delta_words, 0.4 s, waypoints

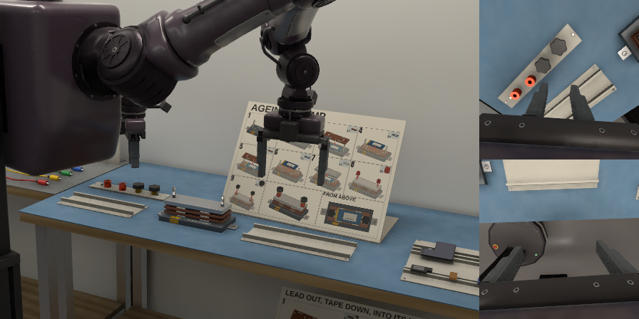R 114 346 1155, 0 100 0, 94 0 -35, 110. L -263 444 1556, 1 100 0, 30 0 -95, 33. Base. Camera 549, 1 27 96, 100 -4 0

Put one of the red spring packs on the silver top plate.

R left 1 away 1 tipaway 0 L left 88 down 6 away 76 ccw 20 B500500500
